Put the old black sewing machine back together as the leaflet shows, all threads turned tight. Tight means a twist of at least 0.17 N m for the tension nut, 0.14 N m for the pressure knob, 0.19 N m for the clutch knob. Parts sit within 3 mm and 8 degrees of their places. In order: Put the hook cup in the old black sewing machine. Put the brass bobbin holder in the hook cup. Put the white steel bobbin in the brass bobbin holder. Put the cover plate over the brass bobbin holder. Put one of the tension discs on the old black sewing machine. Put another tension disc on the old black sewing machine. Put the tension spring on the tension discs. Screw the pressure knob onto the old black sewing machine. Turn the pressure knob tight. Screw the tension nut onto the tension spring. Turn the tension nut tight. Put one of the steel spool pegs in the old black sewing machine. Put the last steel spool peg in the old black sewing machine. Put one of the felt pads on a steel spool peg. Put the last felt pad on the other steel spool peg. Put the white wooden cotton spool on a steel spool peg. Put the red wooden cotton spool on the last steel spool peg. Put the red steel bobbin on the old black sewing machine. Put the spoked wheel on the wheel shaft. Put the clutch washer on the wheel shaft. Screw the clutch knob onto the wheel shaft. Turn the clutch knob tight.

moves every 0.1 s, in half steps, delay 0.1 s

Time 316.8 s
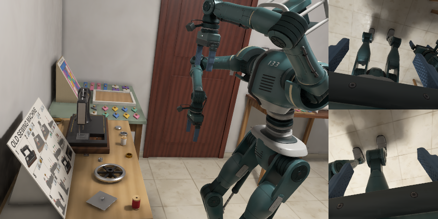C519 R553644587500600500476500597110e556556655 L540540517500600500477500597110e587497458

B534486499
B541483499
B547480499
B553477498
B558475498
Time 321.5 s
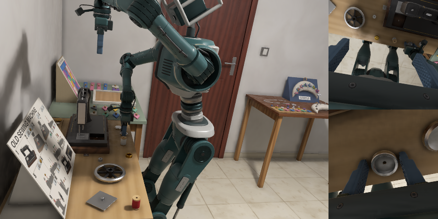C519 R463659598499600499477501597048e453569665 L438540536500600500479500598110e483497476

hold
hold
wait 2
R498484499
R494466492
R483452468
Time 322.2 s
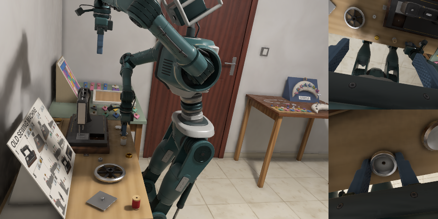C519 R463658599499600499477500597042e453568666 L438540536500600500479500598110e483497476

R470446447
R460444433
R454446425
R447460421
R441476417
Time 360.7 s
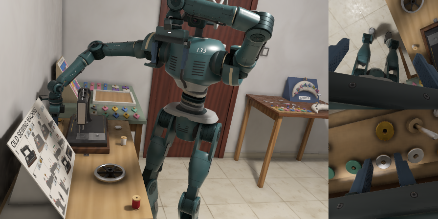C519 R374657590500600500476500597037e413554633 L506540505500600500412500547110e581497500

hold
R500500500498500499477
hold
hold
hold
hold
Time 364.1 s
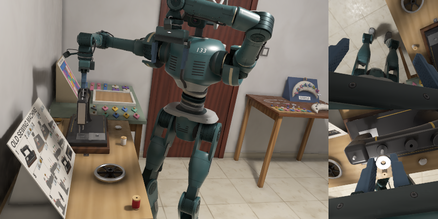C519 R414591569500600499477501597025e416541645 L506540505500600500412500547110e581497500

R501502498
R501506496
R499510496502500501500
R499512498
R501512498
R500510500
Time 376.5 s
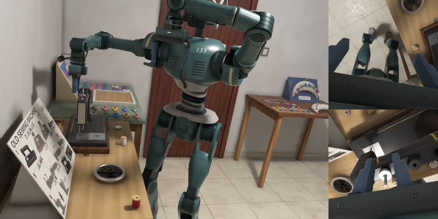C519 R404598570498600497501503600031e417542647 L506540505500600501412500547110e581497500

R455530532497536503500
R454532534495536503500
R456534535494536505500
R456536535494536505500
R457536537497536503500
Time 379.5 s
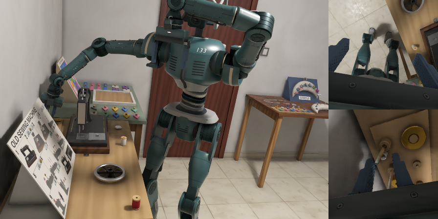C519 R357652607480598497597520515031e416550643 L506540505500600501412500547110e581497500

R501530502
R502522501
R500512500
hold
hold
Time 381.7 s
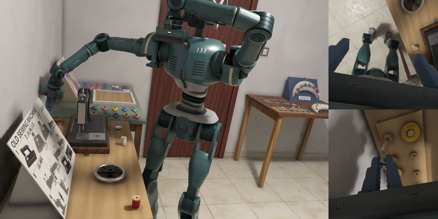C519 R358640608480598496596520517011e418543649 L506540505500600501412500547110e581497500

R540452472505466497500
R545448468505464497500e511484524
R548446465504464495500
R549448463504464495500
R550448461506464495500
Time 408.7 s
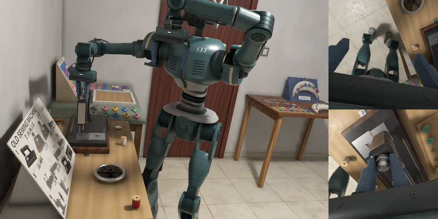C519 R418600554501600500401501511023e412551629 L506540505500600501412500547110e581497500

R500500500500608500500
R500500500500612500500
R500500500500612500500
R502500501500612500500
R502500501500610500500e499494504
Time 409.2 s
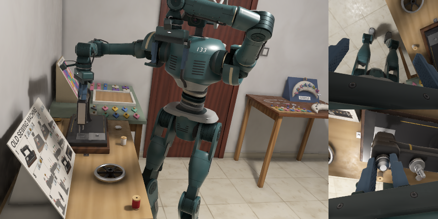C519 R418600554500600500450500587023e412551629 L506540505500600501412500547110e581497500

R502500501500612500500
R500500500500612500500
R501500498500612500500
R501500498498612499500
R501500498498612499500
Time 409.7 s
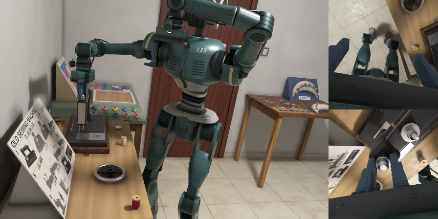C519 R418600554500600500550500587023e412551629 L506540505500600500412500547110e581497500

R501500498500610500500
R501500498500610500500
R501500498498612499500
R501500498498612499500
R501500498500612500500
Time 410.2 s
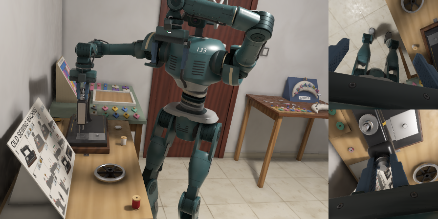C519 R418600554500600500600500501023e412552629 L506540505500600500412500547110e581497500

R501500498500612500500
R501500498500612500500
R499500498500612500500
R499500498499612502500e499494504
R498500499499612502500
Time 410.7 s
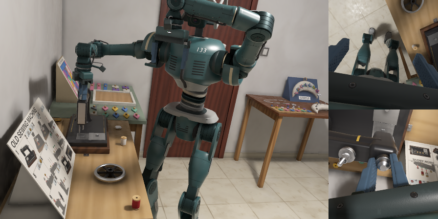C519 R418600554500600500551500414023e413553629 L506540505500600500412500547110e581497500

R498500499500612500500
R498500499498612499500
R498500499498612499500
R500500500500612500500
R500500500500610500500
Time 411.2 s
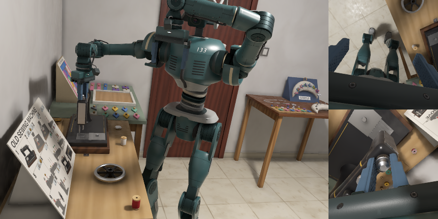C519 R418600554500600500451500413023e413552629 L507540505500600501412500547110e581497500

R500500500500606500500
R500500500500566500500
R500500500500524500500
hold
hold
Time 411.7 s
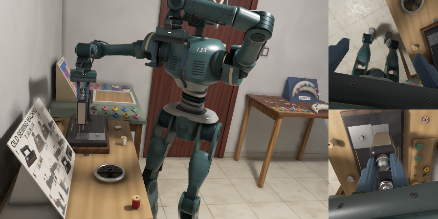C519 R418600554500600500406500466023e413553629 L506540505500600501412500547110e581497500

R500500500500500500510
R500500500500492500508
R500500500500454500500
R500500500500412500500
R500500500500394500500
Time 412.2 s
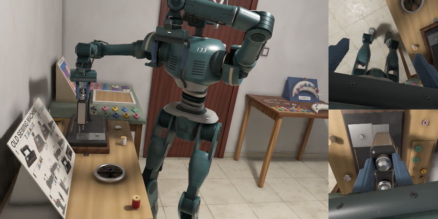C519 R418600554500600500412500452031e413553629 L506540505500600501412500547110e581497500

R500500500500388500500
R500500500500388500500
R500500500499388502500
R500500500499388502500
R499500502500388500500
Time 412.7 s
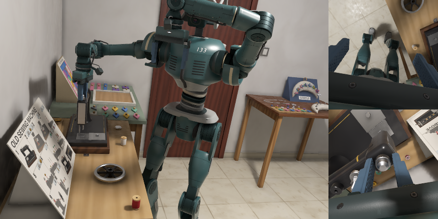C519 R418600554500600500495500400031e413553629 L506540505500600501412500547110e581497500

R500500500502388501500e498490499
R500500500500388500500
R500500500500390500500
R500500500500390500500
R500500500500388500500
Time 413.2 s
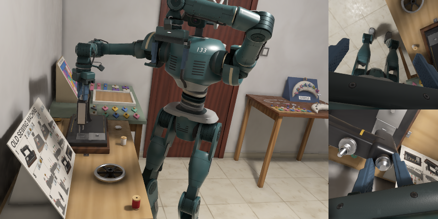C519 R418600554500600500584500445031e412551629 L506540505500600501412500547110e581497500

R500500500500388500500
R500500500500388500500
R501500498500388500500
R500500500500390500500
R500500500500390500500
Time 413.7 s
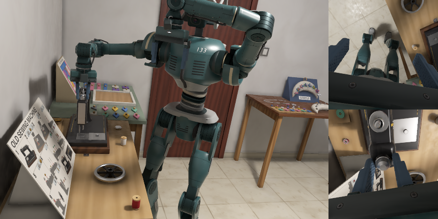C519 R418600554500600500589500545031e412552629 L506540505500600500412500547110e581497500

R500500500500388500500
R500500500500386500500
R500500500500388500500
R500500500500390500500
R500500500500388500500
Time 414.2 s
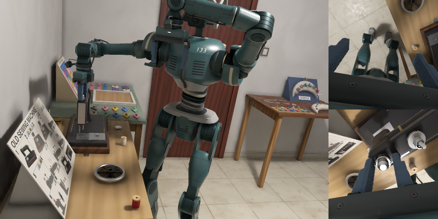C519 R418600554500600500506500600031e412551629 L506540505500600501412500547110e581497500

R500500500500388500500
R500500500500388500500e499490498
R500500500502388501500
R498498499501390502500
R500500500500396500500
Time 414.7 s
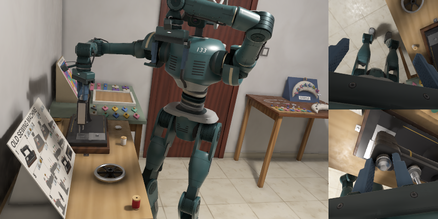C519 R418600554500600500417500555031e412550629 L506540505500600501412500547110e581497500

R500500500500434500500
R500500500500476500500
R500500500
R500500500500500500481
hold
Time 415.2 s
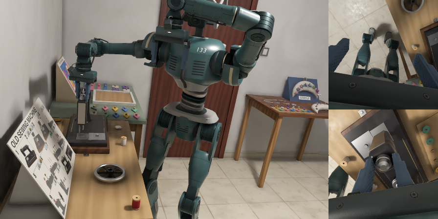C519 R418600554500600500400500508031e412550629 L506540505500600501412500547110e581497500

hold
hold
R500500500500508500500
R500500500500548500500
R500500500500588500500
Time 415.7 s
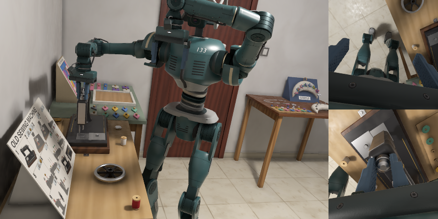C519 R418600554500600500401500510023e412550629 L506540505500600501412500547110e581497500

R500500500500606500500
R500500500500610500500
R502500501500612500500
R502500501498612499500
R502500501498612499500
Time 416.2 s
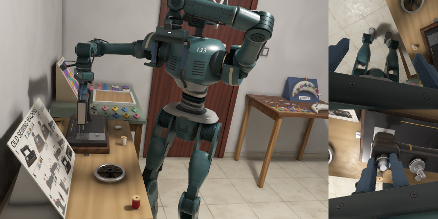C519 R418600554500600500450500587023e412551629 L506540505500600501412500547110e581497500

R502500501500610500500
R502500499500612500500
R502500499498612499500
R501500498498612499500
R501500498498612499500
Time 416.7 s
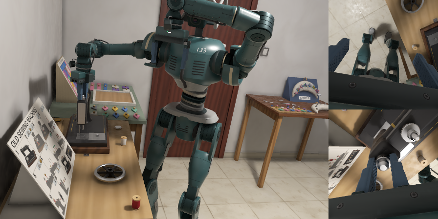C519 R418600554500600500550500587023e412552629 L506540505500600500412500547110e581497500

R501500498498612499500e499494502
R501500498498612499500
R501500498498612499500
R501500498500612500500
R501500498500612500500
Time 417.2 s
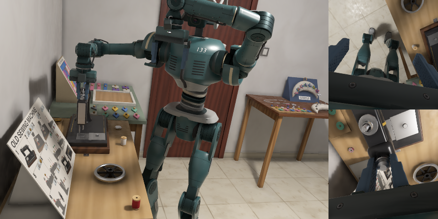C519 R418600554500600500600500501023e412551629 L506540505500600500412500547110e581497500

R501500498500612500500
R499500498499612502500
R499500498499610502500
R499500498498612499500
R498500499498612499500
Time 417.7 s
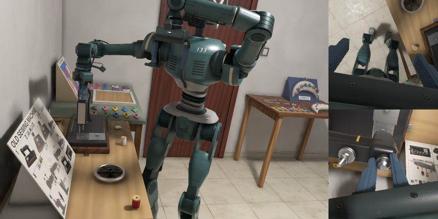C519 R418600554500600500551500414023e412552629 L506540505500600500412500547110e581497500

R498500499500612500500
R498500499500610500500
R498500499500612500500
R498500499500612500500
R500500500500612500500e499494502
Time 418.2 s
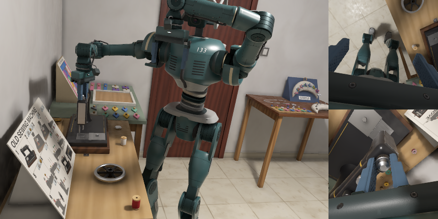C519 R418600554500600500452500413023e413553629 L506540505500600501412500547110e581497500

R500500500500604500500
R500500500500566500500
hold
hold
R500500500500500500500
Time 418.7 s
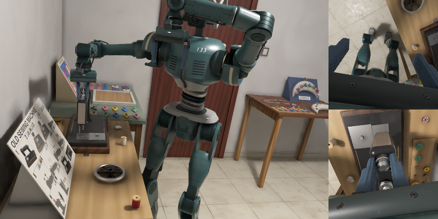C519 R418600554500600500406500465023e413553629 L506540505500600500412500547110e581497500

R500500500500500500510
R500500500500500500508
hold
hold
R500500500500492500500
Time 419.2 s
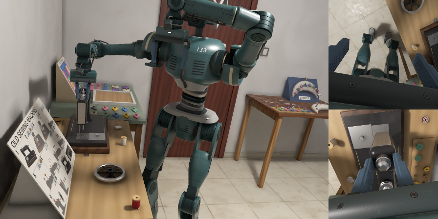C519 R418600554500600500406500465033e413553629 L506540505500600501412500547110e581497500

R500500500500454500500
R500500500500412500500
R500500500500392500500
R500500500500388500500
R500500500499390502500
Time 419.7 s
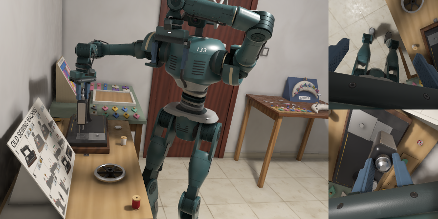C519 R418600554500600500447500416031e413553629 L506540505500600501412500547110e581497500

R500500500499390502500
R499500502500388500500
R500500500500388500500
R500500500500388500500
R500500500500390500500
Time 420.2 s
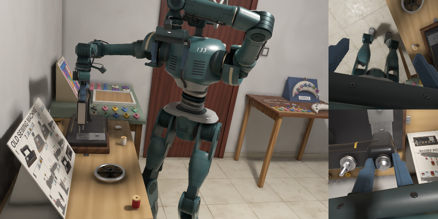C519 R418600554500600500546500411031e413552629 L506540505500600501412500547110e581497500

R500500500500388500500
R500500500500388500500
R500500500500388500500
R500500500499388502500e499490498
R500500500499388502500
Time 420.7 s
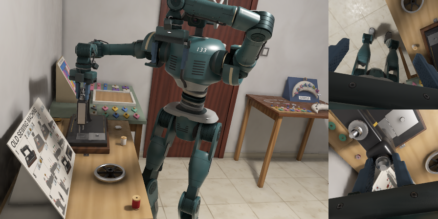C519 R418600554500600500600500495031e413552629 L506540505500600501412500547110e581497500

R500500500500388500500
R500500500502388501500
R500500500500388500500
R500500500500388500500
R500500500500388500500
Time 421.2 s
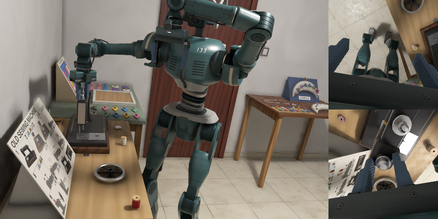C519 R418600554500600499554500584031e412551629 L506540505500600501412500547110e581497500

R500500500502390501500
R500500500502388501500
R500500500500388500500
R500500500500388500500
R500500500500388500500
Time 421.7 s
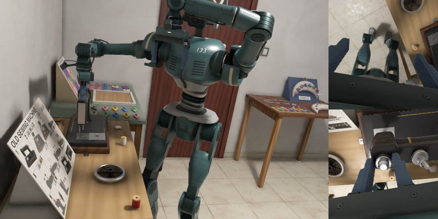C519 R418600554500600500455500589031e412551629 L506540505500600501412500547110e581497500

R500500500500388500500
R500500500500390500500
R500500500500396500500e499492502
R500500500502434501500
hold
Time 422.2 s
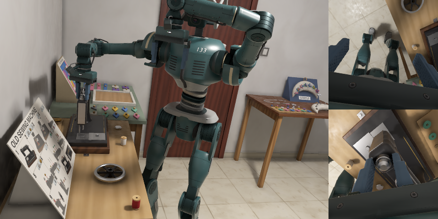C519 R418600554501600500401501512031e412551629 L506540505500600500412500547110e581497500

hold
R500500500500500500481
hold
hold
hold
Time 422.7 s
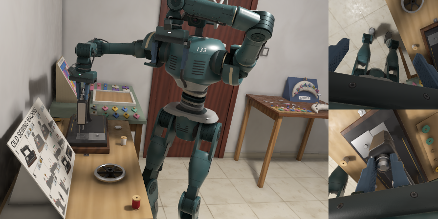C519 R418600554500600500400500508024e412550629 L506540505500600501412500547110e581497500

R500500500500508500500
R500500500498546499500
R500500500498586499500
R500500500500604500500
R500500500500608500500
